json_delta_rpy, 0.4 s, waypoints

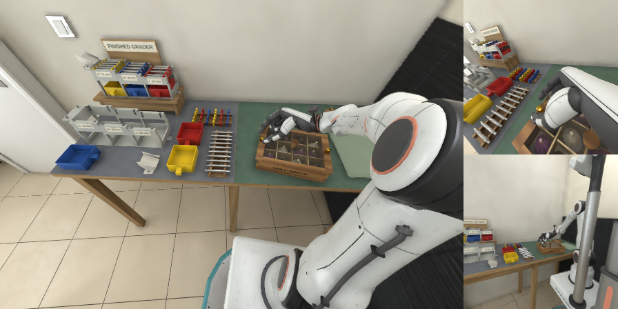R 559 114 108, -20 70 -68, 96 28 0, 23, tips 22 35 177, 22 97 178, 9 62 106, -14 57 94, -30 55 85. Base. Camera 17 168 614, 63 10 -77, 16 -99 0

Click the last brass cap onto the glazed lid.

{"arm": {"position": {"x": -0.9, "y": -1.5, "z": 0.1}, "thumb": {"thumb_x": -0.1, "thumb_y": -0.1, "thumb_z": 0.5}, "index": {"index_x": -0.3, "index_y": 0.3, "index_z": 0.0}, "middle": {"middle_x": -0.1, "middle_y": 0.0, "middle_z": 0.1}, "ring": {"ring_x": -0.1, "ring_y": 0.0, "ring_z": 0.0}, "little": {"little_x": 0.0, "little_y": 0.4, "little_z": -0.4}}, "base": {"forward": 0.0, "left": 0.1, "turn_left": 0.0}}
